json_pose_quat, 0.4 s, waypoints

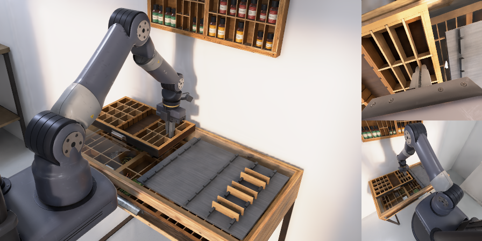R 577 46 26, -5 0 -100, 0 -100 0, 3. Base. Camera -343 -670 780, 70 50 -51, 60 -80 3
{"arm": {"position": [0.577, 0.046, 0.026], "rotation": [0.001, 1.000, -0.002, -0.026], "gripper": 0.003}, "base": [0.000, 0.000, 0.000]}

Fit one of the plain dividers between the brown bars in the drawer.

{"arm": {"position": [0.577, 0.046, 0.023], "rotation": [0.000, 1.000, -0.002, -0.024], "gripper": 0.017}}
